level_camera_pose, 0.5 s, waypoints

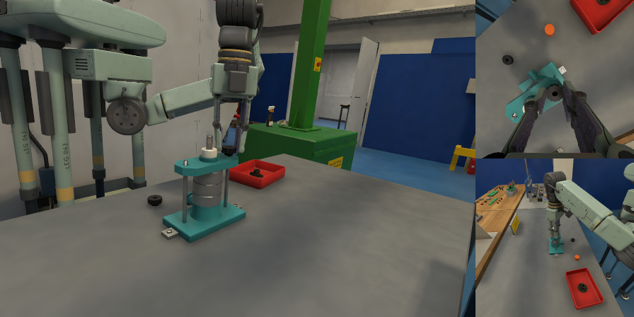R -9 111 528, 0 100 0, 98 0 20, 29. Base. Camera 273, 2 27 96, 100 -7 0
R498528382500600500598500520029 B500500500

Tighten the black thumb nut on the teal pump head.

R498528382500600500598500520045
